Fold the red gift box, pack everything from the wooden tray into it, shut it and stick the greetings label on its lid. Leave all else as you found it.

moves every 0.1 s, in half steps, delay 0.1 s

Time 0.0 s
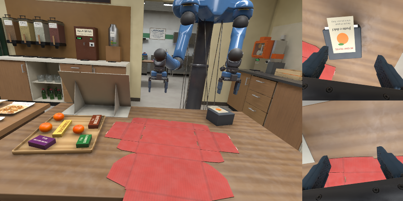C519 R510568498500600500600500503094e548526566 L617561486500600500600500503094e652519557

hold
R527498487493500500500 L516494502491502501500
R569496466480500499500 L540486502479506502500
R594492453471500500500 L558480504473508503500
R602490451470500499500 L564478505471508503500
R602490451470500499500 L562480506471508503500
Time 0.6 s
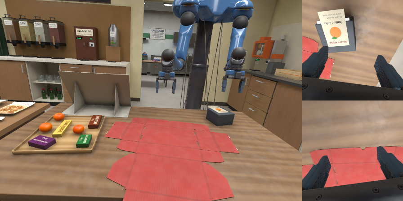C519 R528567489500598482600500503094e556529571 L628557487497598482600502498094e659526567

R599492450470500499500 L558480504471508503500
R598494448470500499500 L557480502469508501500
R598494448469500497500 L557478502470508499500
R598492448469498497500 L558478504471508500500
R599490450468498500500 L558478504471506500500
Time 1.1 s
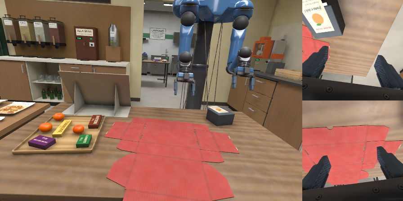C519 R555565475502590456600500503094e563531578 L644551488493589456599502489094e669532584

R586490459473500499500 L551482504476506500500
R560492471482500498500 L536486503481504501500
R532498483490500500500 L519492499490502500500
R509500492 L504498499496500498500
hold
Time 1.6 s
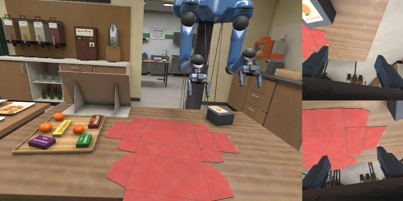C519 R569563468501582443600501503094e566532580 L653548488492582443599500486094e672533593

hold
hold
B500496499
B499485495
R498500501499500498500 B499472491
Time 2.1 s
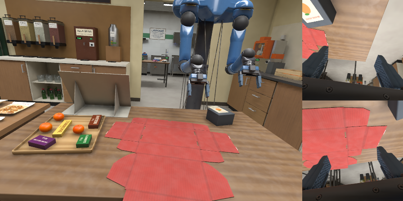C519 R568563468501582443600501503094e565532580 L651549488492582443599500486094e671533593

B498462487
B498457485
B497456485
B498463488
B499474491
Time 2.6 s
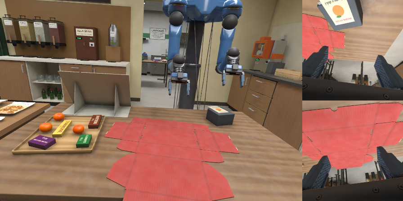C519 R534564472499582443600499498094e539532584 L619548487490582444598499480094e646533591

B500488496
B502497499
B507499499
R503500498 B513494497
B518490496
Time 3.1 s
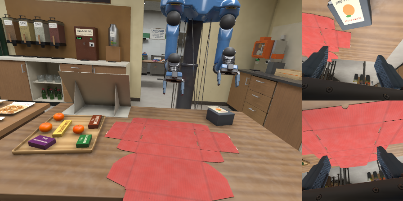C519 R531563471498582442600500496094e535532582 L616548485488582444598500479094e641533588

B523487496
B528485495
B531484494
B534484494
B536483494
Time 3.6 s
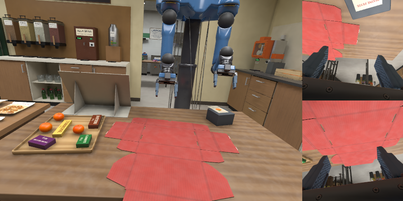C519 R519563458497582443600500495094e527532571 L604548471487582444597500478094e634533576

B536482493
B536481493
B536481493
B533483494
B530485494
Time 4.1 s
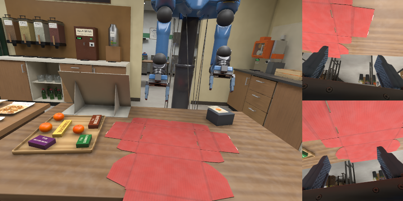C519 R504564440496582443600500492094e516532553 L590548451486582445597500475094e622533555

B527487495
B522489496
B517491497
B512494498
B506497499
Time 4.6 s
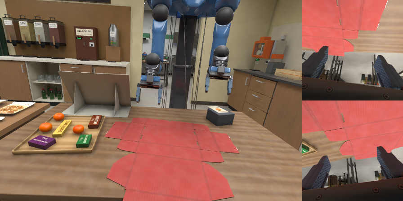C519 R495564429495582443600500490094e506532540 L580549438485582445596500474094e613533540

hold
hold
hold
hold
hold
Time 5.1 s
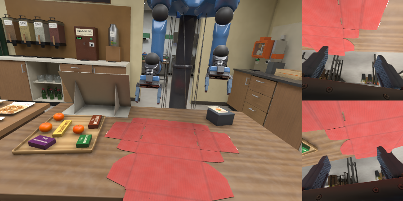C519 R495563429495582443600500490094e506532540 L580548439485582445596500473094e613533540

hold
R500506500 L500506500
R501518502e500518500 L501518502e500518500
R501534502e500536500 L501534502e500536500
R500544500e500544500 L500546500e500544500
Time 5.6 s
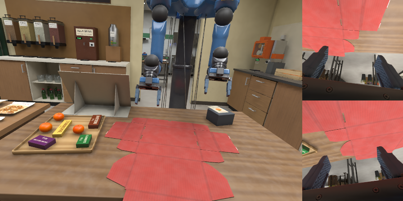C519 R495568429495582443600500490094e506535540 L580553438485582445596500473094e613537540

R499548498e500542500 L499548498e501542502
R499544498e500542500 L500544500e501542502
R500534500e500542500 L500532500e499542498
R501514502e499528498 L501514502e499528496
L501502502
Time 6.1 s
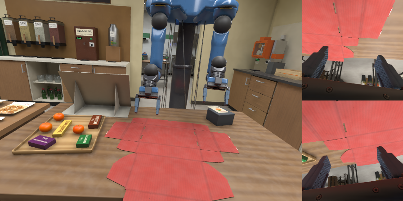C519 R495578429495582443600500490094e506546540 L580563438485582445596500473094e613547540

hold
hold
hold
R544532483521502498500
R587564468541502496500
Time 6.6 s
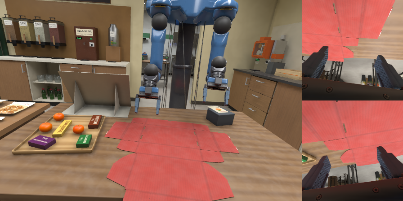C519 R498580428495585448599500490094e507545536 L580563439485582445596500473094e613547540

R589578467547502495500
R571584476543504495500
R543574488529502497500
R514558500
R501538504
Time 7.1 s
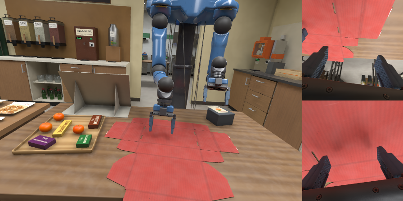C519 R514599422497597477599501488094e511538516 L580563438485582445596500474094e613547540

R498524504
R500514500
R501510497
R501510497
R500510500
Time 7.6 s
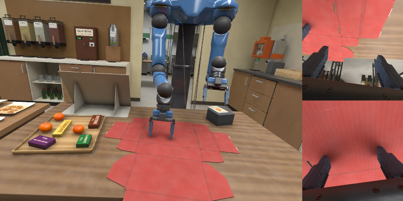C519 R514605422497597476599500488094e511537515 L580563438485582445596500473094e613547540

R499510503
R498514501
hold
hold
R509514499
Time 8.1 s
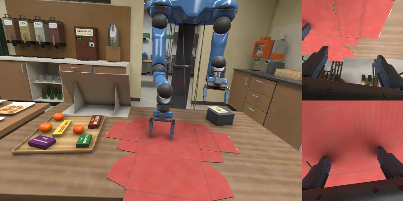C519 R514605422497597476599500488094e511537515 L580563439485582445596500473094e613547540

R517514496
R523514494
R527514494
R535514491
R543514488
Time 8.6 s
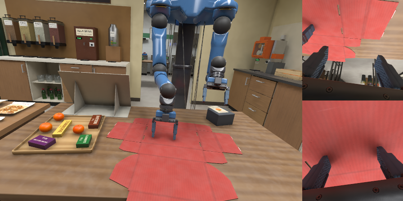C519 R519605420497597476599500488093e513535512 L580563439485582445596500473094e613547540

R545514489
R545514489
R544514490
R544514490
R539514493
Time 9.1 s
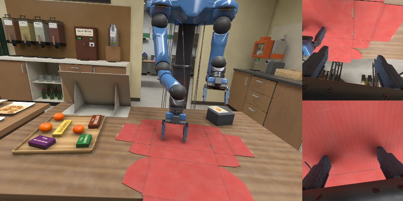C519 R530605417497597476599500488093e517533508 L580562439485582445596500473094e613547540

R533514495
R525514495
R519514497
hold
hold
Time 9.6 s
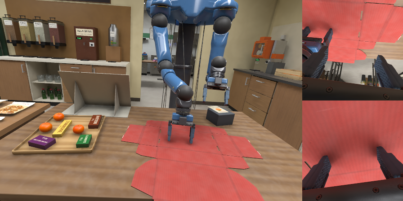C519 R537605415497597476599500488094e521529504 L580563439485582445596500473094e613547540

hold
L490516514512482514460
L480532528525462526460
L475540534530454530460
L475538534531454528460
L477538535531452525460
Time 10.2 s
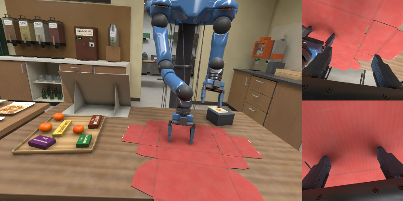C519 R537605415497597476599500488094e521529504 L576569445483588455598520502066e613547540

L477536535531452525460
L477536535530452523460
L477536535531450520463
L476538536532450519500
L477536535533450516500
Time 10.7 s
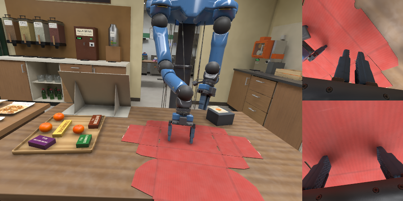C519 R537605415497597476599500488094e521529504 L570578454481594471582531548008e612547540

L477536535532448515500
L476536533532448512500
L479536533533448509500
L480538531532448508500
L484544526533450506500
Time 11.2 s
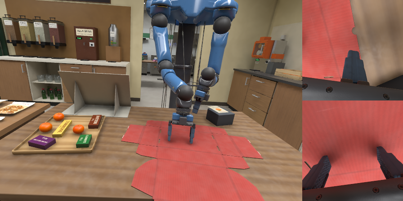C519 R537605415497597476599500488094e521529504 L564588464478597490544519588000e611547539

L488546518531454503500
L496548508518470502500
L498546501
L502536499
L502524499
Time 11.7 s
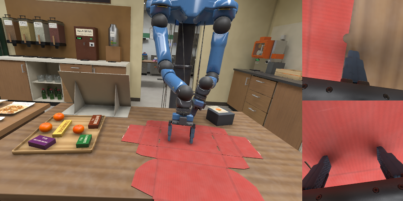C519 R537605415497597476599500488094e521529504 L561600468476597503513500599000e611547538

L501514497500500500500
hold
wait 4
L501500497
hold
hold
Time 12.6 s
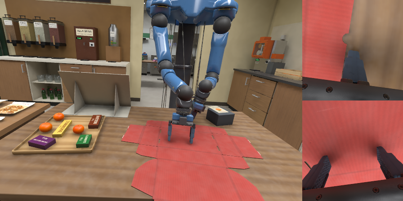C519 R537605415497597476599500488094e521529504 L561603468476597503513500599000e611547538

R502520503 L501508497
R502526503 L501514497
L501514497
L499514496
R502528503 L500510490
L499506484
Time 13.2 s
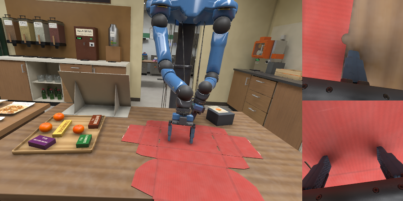C519 R537605415497597475599500488094e521529504 L561606469476597503513500599000e611547538

L498506479
L498506475
R502528506 L498502475
R503528508 L498498475499500503500
L498490475498500504500
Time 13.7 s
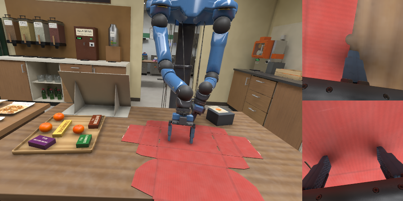C519 R537605415497597475599500488094e521529504 L561606467477597504513499599000e610547535

R502528511504500499500 L495482479497500507500
L494474480497500509500
L493466478496500512500
L494460473497500514500
L493456468497500517500
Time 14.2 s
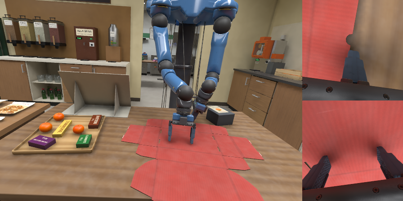C519 R537605414497596474599500487094e521529504 L561600465470595506513498599000e610546534

R501528512 L493456464497500517500
L492458460497500517500
R500528510 L491464455488500518500
R500528507 L491474451478500517500
L490488449471500515500
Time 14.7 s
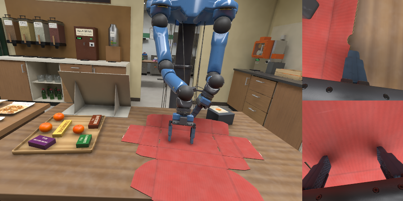C519 R537605414497597474599500487094e521529504 L561589457457590502513504599000e610546531

L490500446469500511500
L491510448467500508500
L494514448466500506500
L493518450465500505500
L494520448465500505500
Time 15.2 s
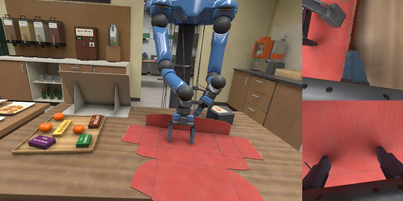C519 R537605414497597475599500487094e521529504 L559589447450584480513530595000e611547534

L494526451466500504500
L495530453469498504500
L496534462473498503500
L498536468478500503500
L498534475488500501500
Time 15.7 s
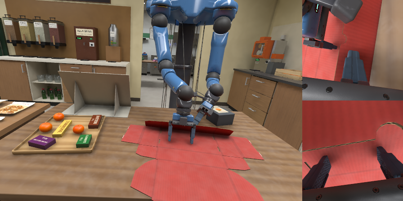C519 R537605414497597475599500487094e521529504 L557595435446571455511559580000e612547537

L499530481
L499528484
L500526486
hold
hold
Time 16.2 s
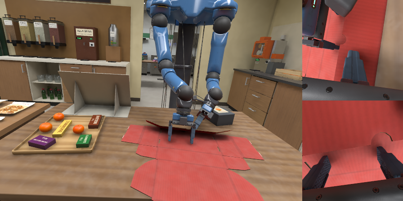C519 R537605414497596474599500487094e521529504 L557597433446569452510562578000e612547536

hold
hold
hold
hold
hold
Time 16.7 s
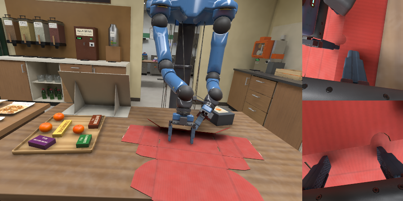C519 R537605414497597474599500487094e521529503 L557597433446569452510562578000e612547536

hold
hold
hold
hold
hold
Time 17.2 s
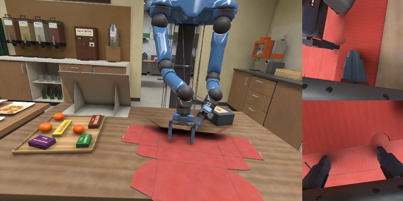C519 R537605414497597474599500487094e521529503 L557598433446569452510562578000e612547536

hold
hold
hold
hold
hold
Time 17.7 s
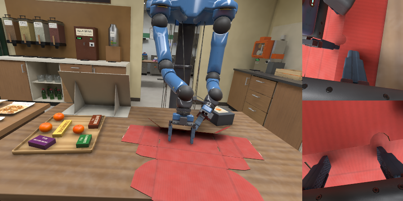C519 R537605414497597474599500487094e521529503 L557598433446569452510562578000e612547536

L499492491
L499466491
L499448488502498499500
R498520508 L500444493503498498534
R500480507 L508446497509496492500
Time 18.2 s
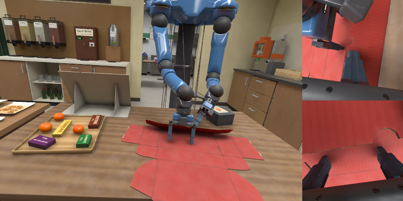C519 R537605414497597475599500487094e521529504 L557591432447570453510561579000e612547536

R500434507503504498500 L517452500515492487500
R500398500500520493500 L536468507519490485500
R494398506500542490460 L553482515519488485500
R477420527501560487460 L563494518517488486500
R456450549502570484460 L566502516516490484500
